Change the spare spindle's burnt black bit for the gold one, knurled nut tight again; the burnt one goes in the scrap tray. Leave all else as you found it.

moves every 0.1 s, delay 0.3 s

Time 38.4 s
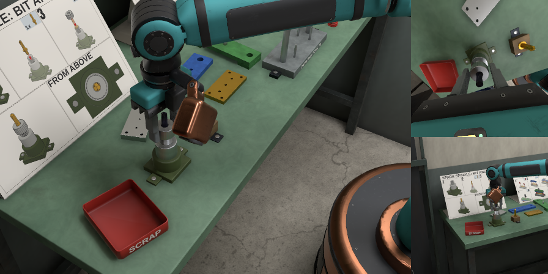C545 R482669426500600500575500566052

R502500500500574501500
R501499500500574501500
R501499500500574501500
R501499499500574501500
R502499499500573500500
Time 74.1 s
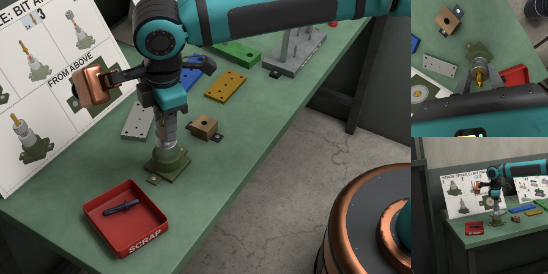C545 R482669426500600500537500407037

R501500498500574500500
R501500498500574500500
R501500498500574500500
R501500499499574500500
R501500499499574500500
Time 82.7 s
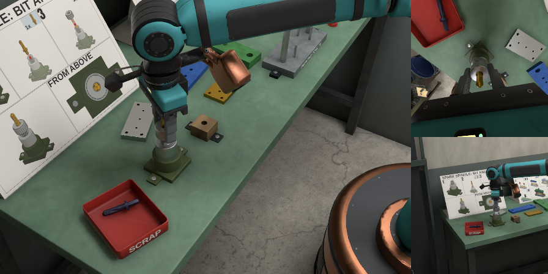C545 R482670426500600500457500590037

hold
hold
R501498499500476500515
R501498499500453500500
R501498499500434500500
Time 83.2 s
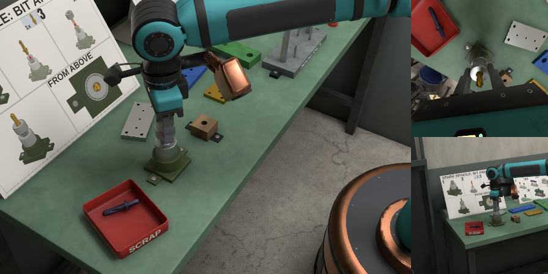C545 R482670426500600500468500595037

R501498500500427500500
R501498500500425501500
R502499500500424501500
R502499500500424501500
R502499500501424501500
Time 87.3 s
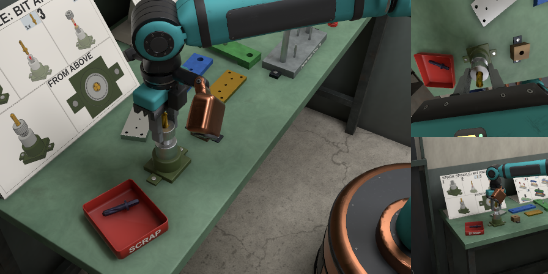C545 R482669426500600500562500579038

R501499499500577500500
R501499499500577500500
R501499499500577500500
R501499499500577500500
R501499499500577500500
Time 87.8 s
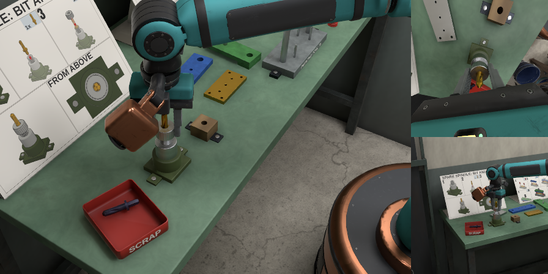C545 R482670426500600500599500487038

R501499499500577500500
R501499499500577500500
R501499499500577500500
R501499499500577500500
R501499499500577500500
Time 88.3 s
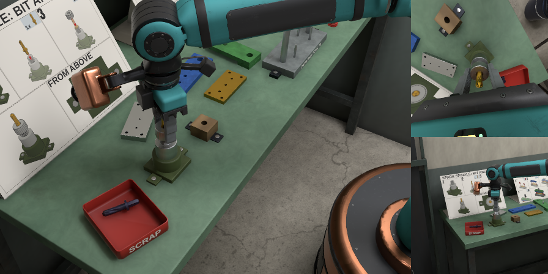C545 R482670426500600500538500407038

R501499499500577500500
R501499499500577500500
R501499499500577500500
R501498499500577500500
R501498500500576500500
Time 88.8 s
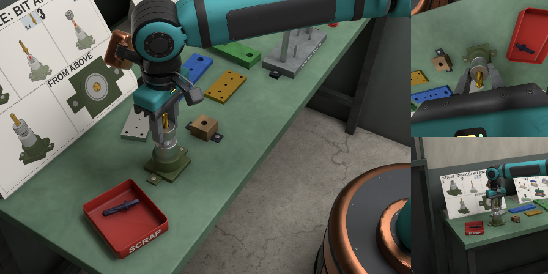C545 R482670426500600500439500421038

R501499500500576500500
R501498500500576500500
R501498500500576500500
R501498500500576500500
R501498499500572500500
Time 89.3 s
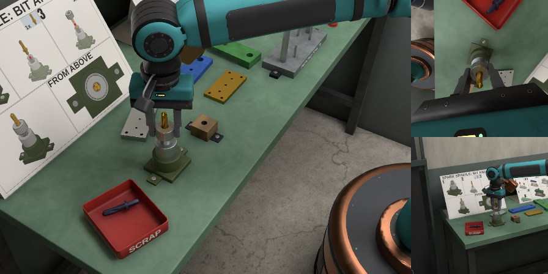C545 R482670426500600500401500514038

R501498499500553500500
R501498499500531500500
hold
hold
hold
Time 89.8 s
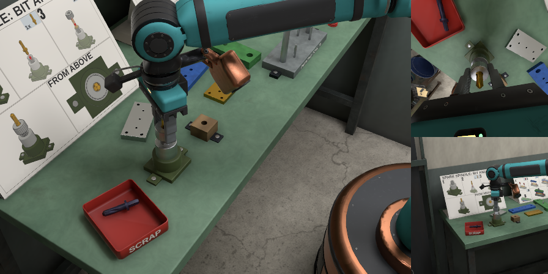C545 R482670426500600500457500590038

hold
R502498500500476500515
R502498500500453500500
R502499500500434500500
R501499500500427501500
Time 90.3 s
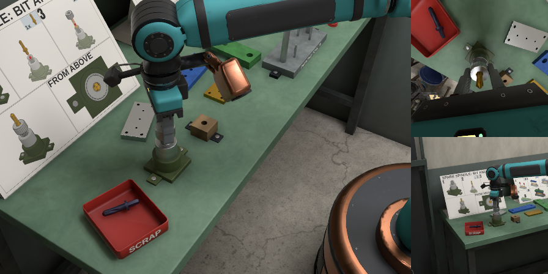C545 R482670426500600500468500595038

R501499499500425501500
R501498499501424501500
R501498500501424501500
R501499500501424500500
R502499500500424500500
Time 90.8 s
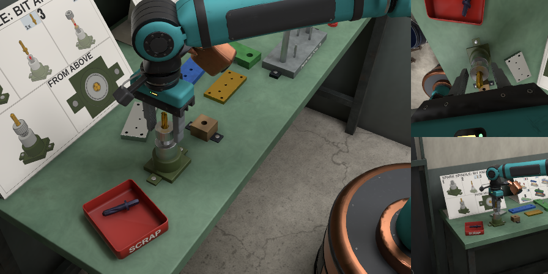C545 R482670426500600499410500543053

R502499499500424500500
R502498499500424501500
R501498500500424501500
R501498500500424501500
R501499500500424501500
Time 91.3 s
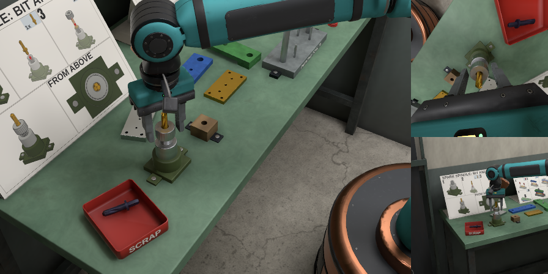C545 R482670426501600500417500444053

R501499500500424501500
R502498500500424500500
R502498500500424500500
R501498499500424500500
R501499499499424500500
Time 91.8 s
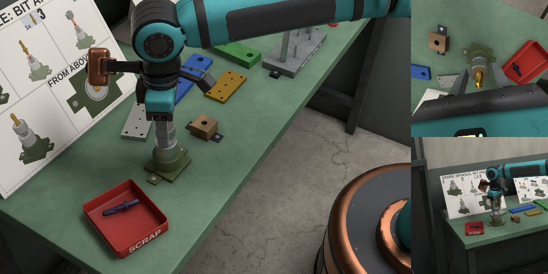C545 R482670426500600500508500400053

R501499499499424500500
R501499500500424500500
R501499500500424500500
R502498500500424500500
R502498500500424499500
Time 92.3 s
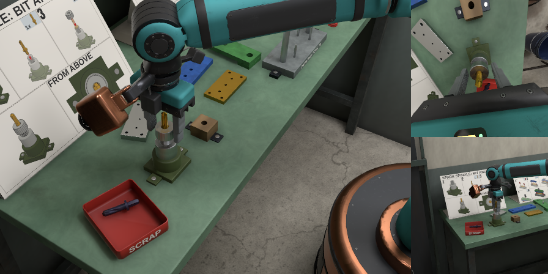C545 R482670426500600500590500457053

R501498500500424499500
R501499500500424500500
R501499499500424500500
R501499499500428500500
R501498499501447500500
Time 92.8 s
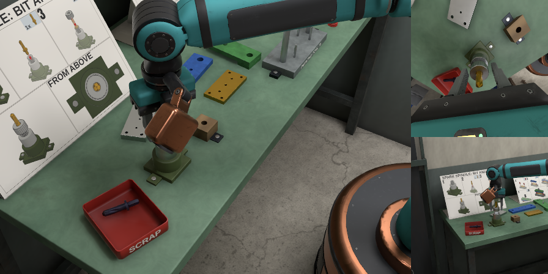C545 R482670426500600500583500556053

R501499500
hold
R502499500500496500460
R502498500500499500460
R501498500500500500462
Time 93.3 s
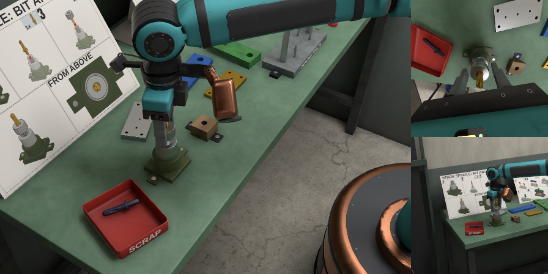C545 R482670426500600500512500599053

hold
R501498499500504500500
R501498499500523500500
R501498499500546500500
R501498499500563500500
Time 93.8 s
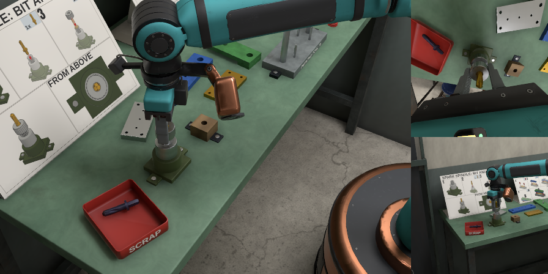C545 R482670426500600500509500600037

R501498499500572500500
R501498499500575500500
R501498499500576500500
R501498499500576500500
R501498499499576500500
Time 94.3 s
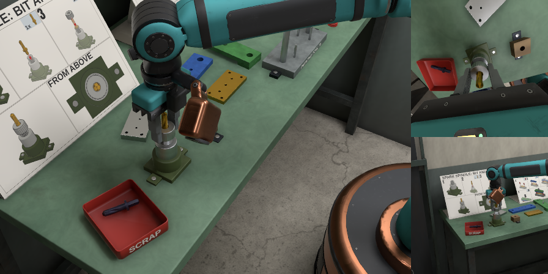C545 R482670426500600500570500572037

R501498499499576500500
R501498499500576500500
R501498499500576500500
R501498499500576500500
R501498499500576500500
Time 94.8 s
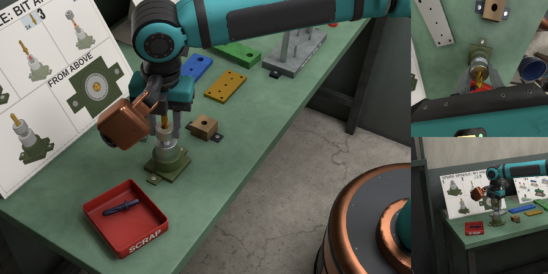C545 R482670426500600500597500475037

R501498499500576500500
R501498499500576500500
R501498499500576500500
R501498499500576501500
R501498499500576501500
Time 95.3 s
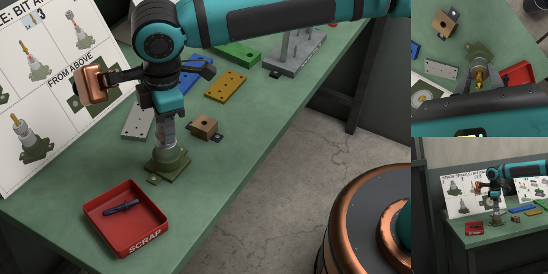C545 R482670426500600500527500404037

R501498499500576500500
R501498499500576500500
R501498499500576500500
R501498499500576500500
R501498499500576500500
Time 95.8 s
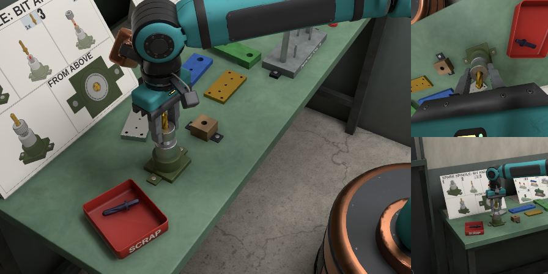C545 R482670426500600500430500428037

R501498499500576500500
R501498499500576500500
R501498499500576500500
R501498499500576500500
R501498499500573500500
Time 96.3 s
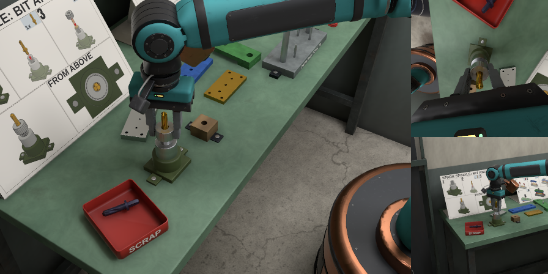C545 R482670426500600500403500524037

R501498499500553500500
R501498499500531500500
hold
hold
hold
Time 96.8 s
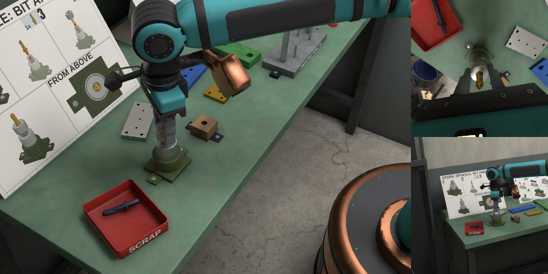C545 R482670426500600500461500592037

hold
R501498499500478500516
R501498499500457500500
R501498500500440500500
R502498500500434500500
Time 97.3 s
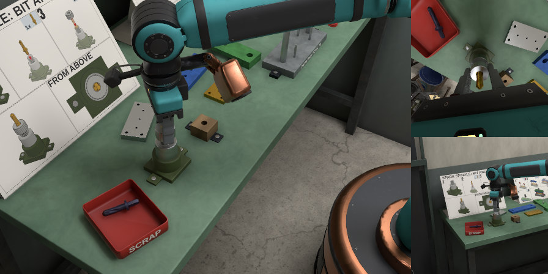C545 R482670426500600500467500595038

R502498500500432501500
R502499500500431501500
R501499500500431501500
R501499500501431501500
R501499500501431501500
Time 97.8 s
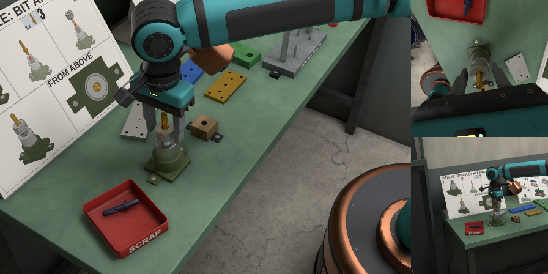C545 R482670426500600500409500541053

R502498499501431501500
R502498499500431500500
R502498499500431500500
R501499500500431500500
R501499500500431501500
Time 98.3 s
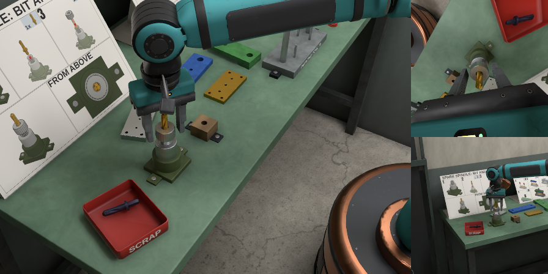C545 R482670426500600500413500450053

R501499500500431501500
R501498500500431501500
R501498500500431500500
R501498500500431500500
R502499500500431500500
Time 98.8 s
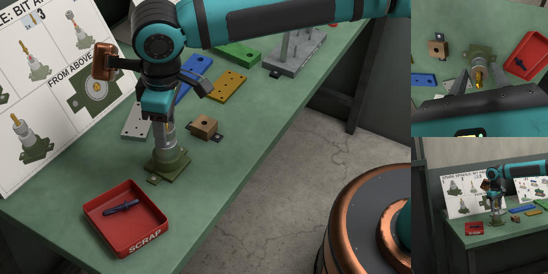C545 R482670426500600500491500400053

R502499499499431500500
R502498499499431500500
R501498500500434500500
R501498500500452500500
R501499500500472500500
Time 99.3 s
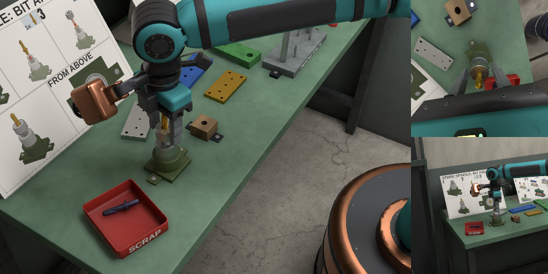C545 R482670426500600500576500435053

hold
R501499500500496500460
R501499499500499500460
R501498499500500500462
hold
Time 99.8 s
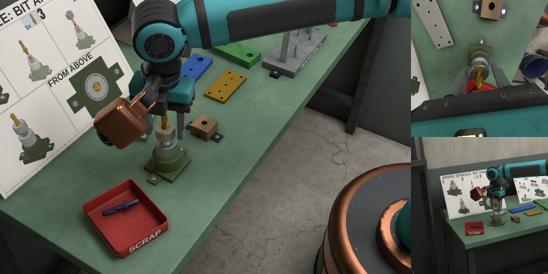C545 R482670426500600500598500481049

R501498499500504500500
R501498499500523500500
R501498499500545500500
R501498500500562500500
R501498500500570500500
R501498499500573500500
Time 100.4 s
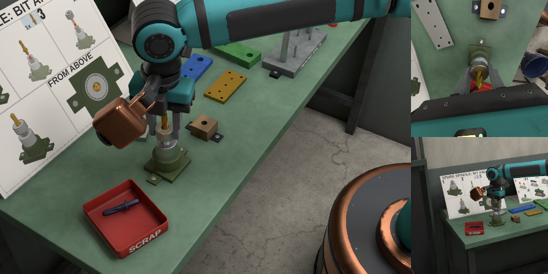C545 R482670426500600500597500476037

R501498499500574500500
R501498499500574500500
R501498499500574500500
R501498499500574500500
R501498499500574501500
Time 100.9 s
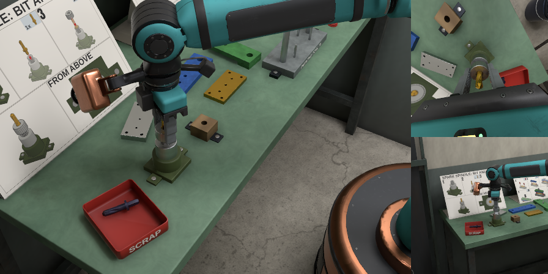C545 R482670426500600500540500408037

R501498499500574501500
R501498499500574500500
R501498499500574500500
R501498499500574500500
R501498499500574500500
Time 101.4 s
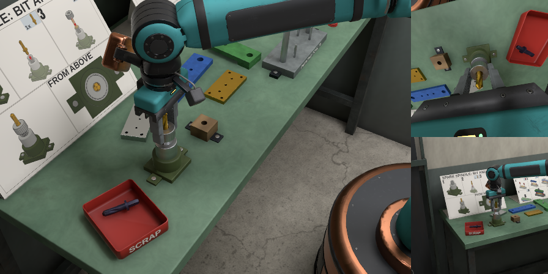C545 R482670426500600500443500418037

R501498499500574500500
R501498499500574500500
R501498499500571500500
R501498499500553500500
hold
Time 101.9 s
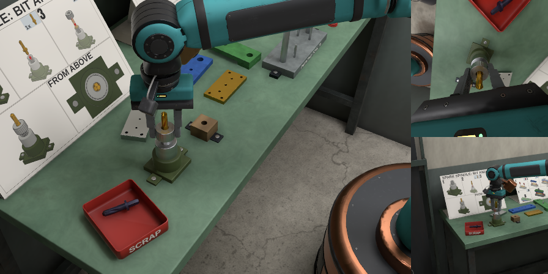C545 R482670426500600500400500505037

R502498500
hold
hold
hold
R502498500500503500525
